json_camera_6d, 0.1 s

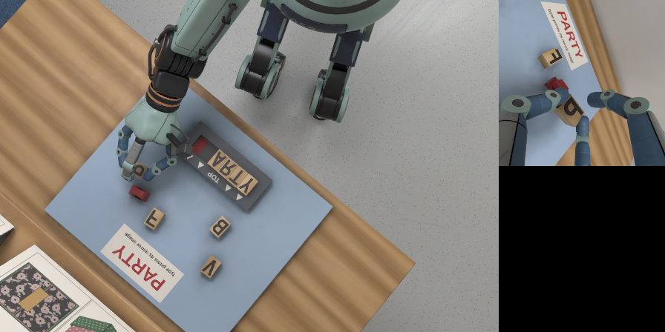R -207 9 1292, -39 77 50, -90 -21 -38, 31, tips 0 -27 146, 14 8 143, -23 15 146. Base. Camera 1386, 0 -12 -99
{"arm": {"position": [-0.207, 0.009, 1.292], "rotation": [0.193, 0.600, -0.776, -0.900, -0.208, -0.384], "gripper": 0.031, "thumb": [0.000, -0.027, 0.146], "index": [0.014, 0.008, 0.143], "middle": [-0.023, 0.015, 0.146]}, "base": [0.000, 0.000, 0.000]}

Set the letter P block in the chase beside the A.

{"arm": {"position": [-0.197, 0.005, 1.291], "rotation": [0.076, 0.623, -0.779, -0.860, -0.354, -0.367], "gripper": 0.016, "thumb": [0.000, -0.021, 0.144], "index": [0.014, 0.008, 0.143], "middle": [-0.017, 0.006, 0.143]}, "base": [0.000, 0.000, 0.000]}
